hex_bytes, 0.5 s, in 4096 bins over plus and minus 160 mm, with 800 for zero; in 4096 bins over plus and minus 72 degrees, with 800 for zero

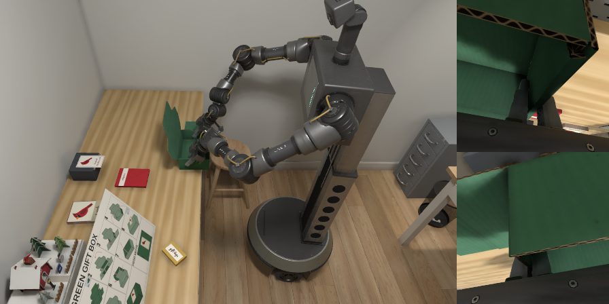R -125 1139 1251, -57 82 -2, 4 0 -100, 2. L -142 1124 1032, -57 82 -1, 4 1 -100, 12. Base. Camera 1976, 4 71 70, 100 -5 0

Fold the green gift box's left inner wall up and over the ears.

800800800800800800FFF7F87FD7ED7FB8097FDF51800800800
